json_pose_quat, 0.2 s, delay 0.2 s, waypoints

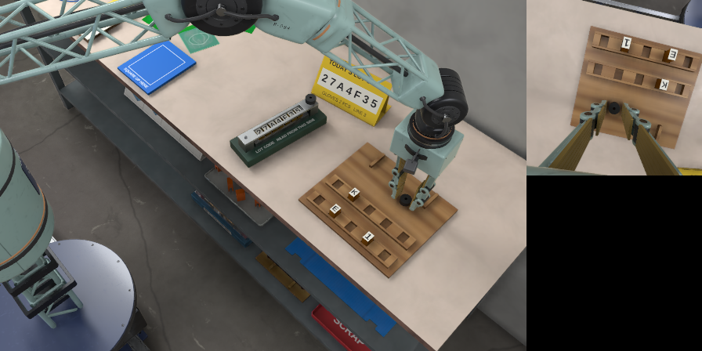R 782 -671 862, 0 0 -100, -11 99 0, 38. Base. Camera 67 -990 1986, 37 44 -82, 74 -67 -3
{"arm": {"position": [0.782, -0.671, 0.862], "rotation": [0.001, -0.054, 0.999, 0.001], "gripper": 0.038}, "base": [0.000, 0.000, 0.000]}

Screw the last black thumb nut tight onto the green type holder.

{"arm": {"position": [0.782, -0.671, 0.857], "rotation": [-0.002, -0.059, 0.998, -0.002], "gripper": 0.022}}
